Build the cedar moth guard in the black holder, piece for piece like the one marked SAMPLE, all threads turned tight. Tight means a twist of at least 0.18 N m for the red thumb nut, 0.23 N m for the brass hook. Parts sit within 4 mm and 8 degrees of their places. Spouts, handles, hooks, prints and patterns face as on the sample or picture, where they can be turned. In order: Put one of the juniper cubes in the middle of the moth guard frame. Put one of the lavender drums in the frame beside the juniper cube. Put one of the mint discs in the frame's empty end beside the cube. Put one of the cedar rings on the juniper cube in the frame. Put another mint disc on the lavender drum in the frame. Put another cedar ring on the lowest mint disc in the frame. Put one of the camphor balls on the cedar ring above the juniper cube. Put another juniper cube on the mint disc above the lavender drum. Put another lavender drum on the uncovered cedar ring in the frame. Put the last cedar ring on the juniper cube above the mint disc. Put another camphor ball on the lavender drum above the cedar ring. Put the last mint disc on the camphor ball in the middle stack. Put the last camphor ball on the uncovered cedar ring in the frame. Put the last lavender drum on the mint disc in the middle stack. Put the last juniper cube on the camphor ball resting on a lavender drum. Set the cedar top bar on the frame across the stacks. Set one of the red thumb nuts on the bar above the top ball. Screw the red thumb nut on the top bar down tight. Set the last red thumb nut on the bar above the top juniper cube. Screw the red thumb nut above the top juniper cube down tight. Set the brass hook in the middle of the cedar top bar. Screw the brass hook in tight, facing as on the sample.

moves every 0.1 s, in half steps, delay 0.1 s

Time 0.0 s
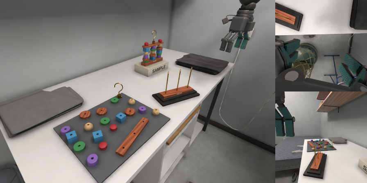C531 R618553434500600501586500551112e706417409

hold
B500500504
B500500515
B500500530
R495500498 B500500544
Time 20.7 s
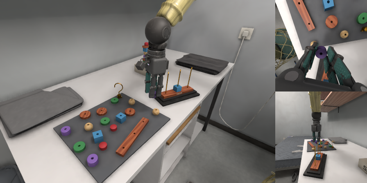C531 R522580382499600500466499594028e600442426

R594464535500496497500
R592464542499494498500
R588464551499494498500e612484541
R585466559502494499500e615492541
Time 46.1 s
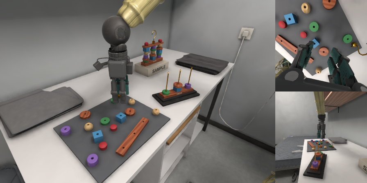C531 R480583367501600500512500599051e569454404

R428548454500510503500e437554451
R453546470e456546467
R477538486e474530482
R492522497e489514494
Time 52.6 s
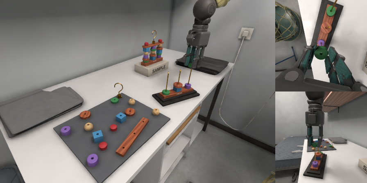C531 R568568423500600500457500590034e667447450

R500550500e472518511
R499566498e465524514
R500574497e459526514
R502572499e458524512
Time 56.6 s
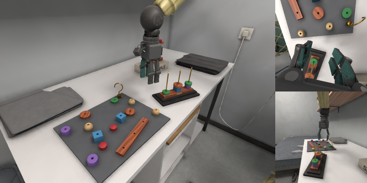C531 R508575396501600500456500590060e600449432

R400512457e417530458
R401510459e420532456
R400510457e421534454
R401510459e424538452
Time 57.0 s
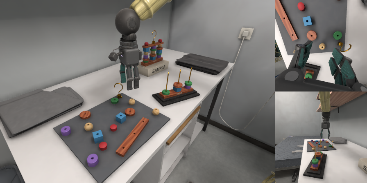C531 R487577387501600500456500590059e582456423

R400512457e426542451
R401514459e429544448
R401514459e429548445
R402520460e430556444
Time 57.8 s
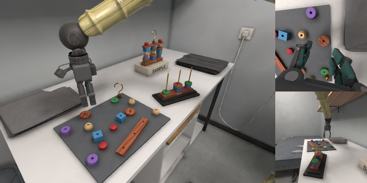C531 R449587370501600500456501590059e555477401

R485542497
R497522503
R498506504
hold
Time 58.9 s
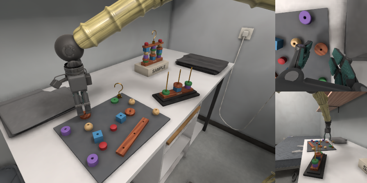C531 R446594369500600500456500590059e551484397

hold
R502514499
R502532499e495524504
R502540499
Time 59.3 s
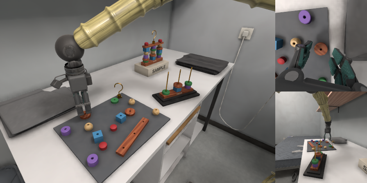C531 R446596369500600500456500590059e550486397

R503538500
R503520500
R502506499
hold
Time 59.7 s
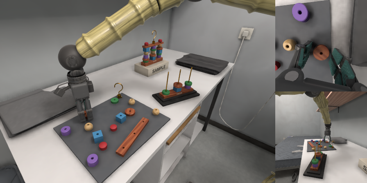C531 R446602369500600500456500590060e549489398

R499500498500500500472
hold
hold
hold
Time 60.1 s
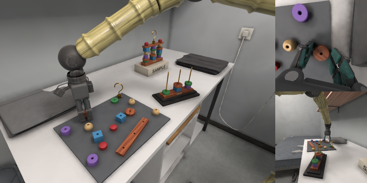C531 R446602369500600500456500590042e549489397

hold
hold
R501484502
R505464503
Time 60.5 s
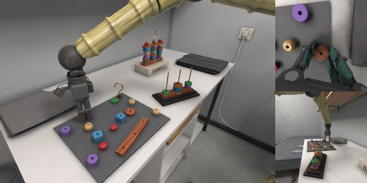C531 R446602369500600500456500590041e550489397

R523444509
R545432519e541436539
R569436528e555432555
R587448536
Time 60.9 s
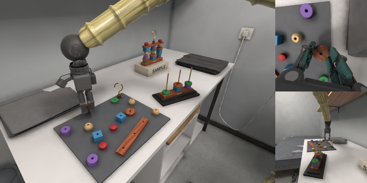C531 R453590372499600500456499590041e558476405

R595460540
R598462540
R598464540
R598466540e577450553
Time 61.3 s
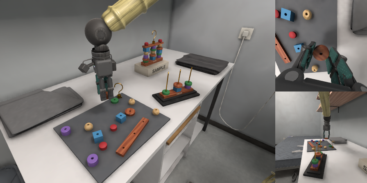C531 R473581380499600500456499590041e573461416

R596466541e580456553
R596466541e581456549
R598466540e586458545
R598466540e589460542
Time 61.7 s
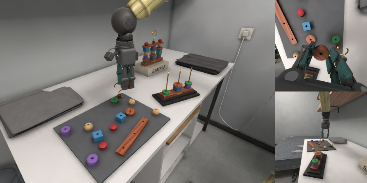C531 R493574389499600500456500590041e591451427

R599466541e592464539
R598464540e595466540
R598466540e598472537
R595466540e601476534
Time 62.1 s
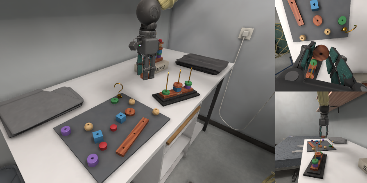C531 R515567398499600500456500590041e612443435

R592474539e596484531
R585482535e587490528
R563500525
R536514514
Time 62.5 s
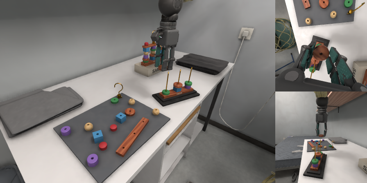C531 R533562405499600500456500590041e630441441

R514514507
hold
hold
R500500500
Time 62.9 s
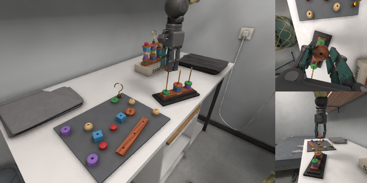C531 R536564407500600500456500590041e631442442

hold
R500500500
R500504500
R500514500
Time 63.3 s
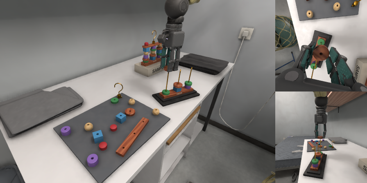C531 R536564407500600500456500590041e631442442

R500526500
R500532500
R502544499e480520507
R500562497e470528508
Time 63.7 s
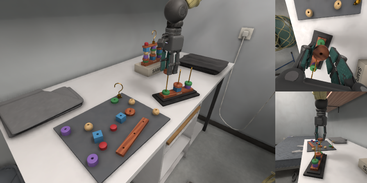C531 R536570407500600500456500590041e627444442

R499574498e461530507
R500578500e459530504
R502568499e463528503
R502554499
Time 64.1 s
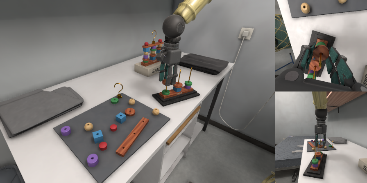C531 R536586407501600500456500590041e619451443

R500532500
R500514500
hold
hold
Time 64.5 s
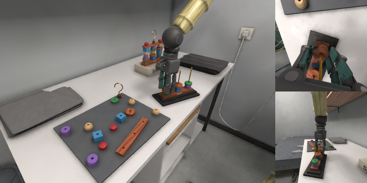C531 R536592407500600500456500590041e616453443

hold
hold
R500500497500500500515
hold
R500498500
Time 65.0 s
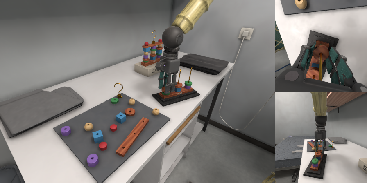C531 R536592407500600500456500590048e616453443

hold
hold
hold
hold
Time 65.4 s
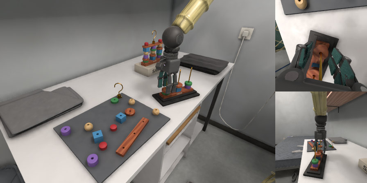C531 R536592407500600500456500590057e616453443

hold
R500486500
R499470498
R499444498e531480499
R497428497e540474500
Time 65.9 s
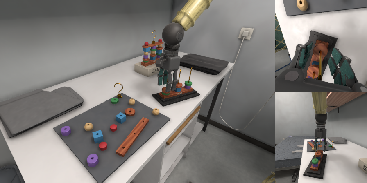C531 R536586407500600500456500590057e620450443

R485420492e528470492
R466432482499498498488e500474484
R441474469e455494475
R428516456502500499500e419510470
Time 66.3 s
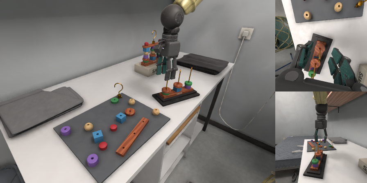C531 R529573403500600500456500590044e619445440

R435540440
R451542428
R478542416e426508460
R497542410
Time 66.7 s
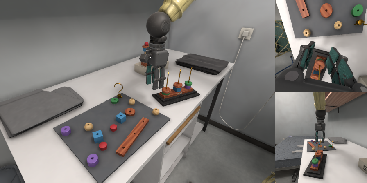C531 R519581389501600501456500590045e601448431

R509546421
R513548436
R511542461
R507534483e480516496
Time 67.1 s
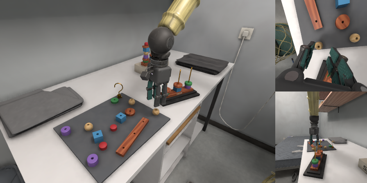C531 R521591375500600501456500590045e590448423

R503520497
hold
hold
hold
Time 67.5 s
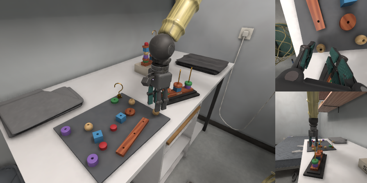C531 R521594375500600500456500590045e589450424

R499514498
R499532498
R500540497
R500536497
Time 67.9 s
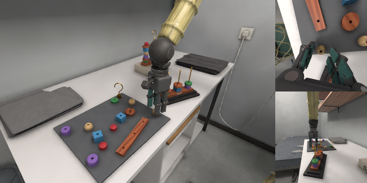C531 R521598375500600500456500590045e587452423

R502522499
R500506500
hold
R500498500498500501472
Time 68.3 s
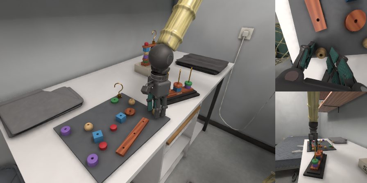C531 R521602374500600500456500590045e584454422

hold
hold
hold
R500500497
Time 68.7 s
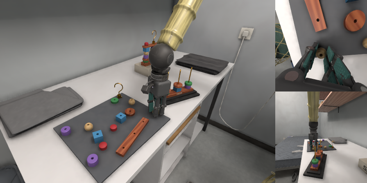C531 R521602374500600500456500590027e584454423

hold
hold
hold
R500484500e510496505
R501464502e522482507
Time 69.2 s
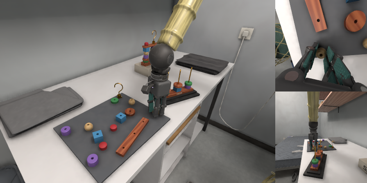C531 R521602374500600500456500590027e585454423

R510438505e542466512
R523418509e561454516
R546416516e579450524
R566426528e591454529
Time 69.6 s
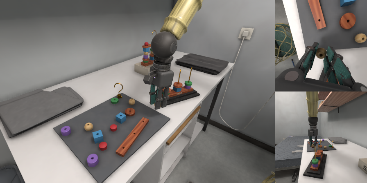C531 R523590375499600500456500590027e593447425

R579440540e602462536
R581448549e608472539
R573450561e612482541
R560448573e615490541
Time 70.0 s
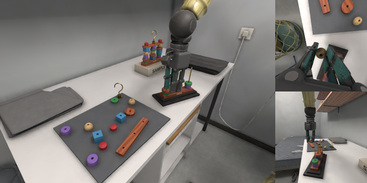C531 R541575385499600499456500590027e621437435

R548450583e611502539
R534454589e602508536
R523460594e590514531
R513468586e569516525
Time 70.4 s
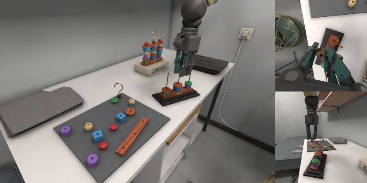C531 R551564403499600499456501590027e644439443

R508492562e536516517
R502514536e508512509
R499516514e495508504
hold
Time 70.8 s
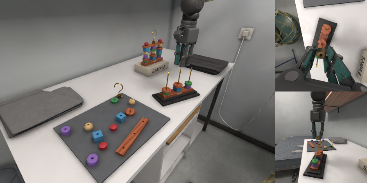C531 R552563415500600499456501590027e649442446

hold
R500500500
hold
R500500500
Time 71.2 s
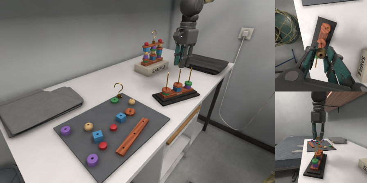C531 R552563415500600500456500590027e649442446

R502504499
R502512499
R500520500
R500522500
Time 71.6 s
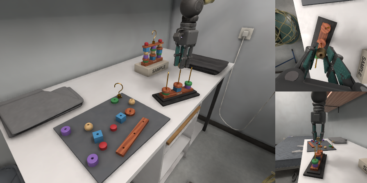C531 R552565415500600500456500590027e648442446

R499532498
R499546498e474516507
R500558500e468522509
R500562500e464526507
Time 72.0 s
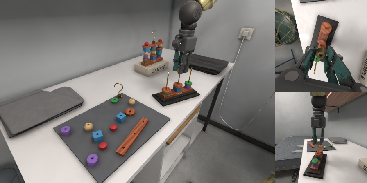C531 R552574415500600500456500590027e642445447

R502558499e468522506
R500544497e474516504
R499524498e484510503
R500510500e493504501
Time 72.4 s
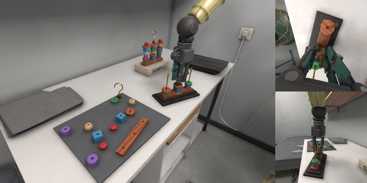C531 R552585415500600500456500590027e637449448

Re500502500
hold
hold
hold
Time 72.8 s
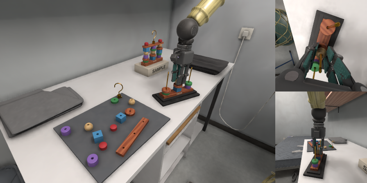C531 R552585415500600500456500590027e637449448

hold
R500500497
hold
R499500498
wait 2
R500500500500500500515
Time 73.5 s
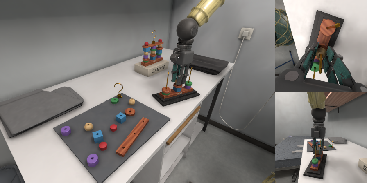C531 R552585415500600500456500590027e637449448

hold
hold
hold
hold
